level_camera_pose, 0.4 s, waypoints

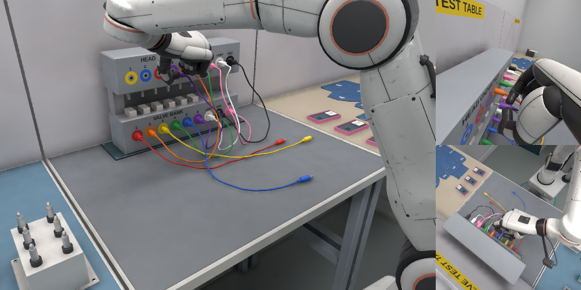R -90 254 893, -7 86 51, 76 -28 58, 0, tips 25 51 155, 26 79 157, 9 64 90, -15 61 80, -32 59 73. Base. Camera 1312, 1 45 89, 100 -1 0
R477563473493586551576472558000t500500500i500500500m500500500r500500500l500500500 B500500500

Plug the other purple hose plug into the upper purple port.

R476563476492584554578472556000t501505498i501496498r501500499l501500500
